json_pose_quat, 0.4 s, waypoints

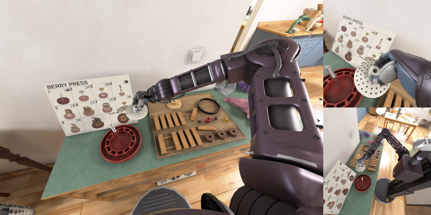R 491 34 1010, -9 48 -87, 96 26 5, 22, tips 13 20 104, 20 55 105, 4 55 105, -9 35 47, -18 35 43. Base. Camera 129 -18 1383, 67 -13 -74, -19 -98 0
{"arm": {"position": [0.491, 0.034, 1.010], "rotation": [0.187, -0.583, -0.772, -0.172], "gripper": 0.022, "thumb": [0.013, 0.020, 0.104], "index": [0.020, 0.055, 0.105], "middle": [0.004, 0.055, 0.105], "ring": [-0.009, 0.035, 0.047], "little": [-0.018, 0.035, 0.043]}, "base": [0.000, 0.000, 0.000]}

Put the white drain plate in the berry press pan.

{"arm": {"position": [0.428, 0.138, 1.038], "rotation": [0.186, -0.575, -0.784, -0.140], "gripper": 0.007, "thumb": [0.014, 0.038, 0.099], "index": [0.019, 0.045, 0.103], "middle": [0.004, 0.046, 0.102], "little": [-0.017, 0.034, 0.044]}}
